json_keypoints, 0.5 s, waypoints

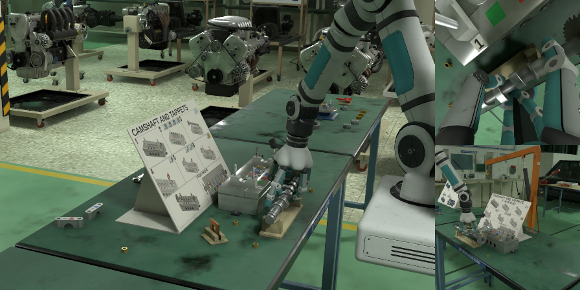R 430 -252 67, 10 0 -99, -99 -3 -10, 18, tips 0 -19 145, 89 -29 145, 6 11 145, -10 17 145, -90 -30 144. Base. Camera 7 1275 674, 37 -88 -29, -92 -39 3
{"arm": {"points": [418.4, -252.0, 186.5, 449.3, -251.4, 69.0, 411.6, -252.6, 65.2], "thumb": [0.0, -19.5, 145.0], "index": [89.4, -29.0, 145.0], "middle": [5.9, 10.7, 144.9], "ring": [-9.5, 16.7, 144.8], "little": [-90.4, -30.1, 144.4]}, "base": [0.0, 0.0, 0.000]}

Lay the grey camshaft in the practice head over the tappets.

{"arm": {"points": [426.6, -255.1, 260.9, 453.3, -255.1, 143.4, 431.6, -261.9, 140.7], "thumb": [0.0, 2.5, 131.0], "index": [89.2, -28.6, 144.6], "middle": [-0.1, -6.2, 133.9], "ring": [-3.7, -0.6, 134.9], "little": [-89.4, -29.1, 145.4]}, "base": [-0.1, 0.0, 0.000]}
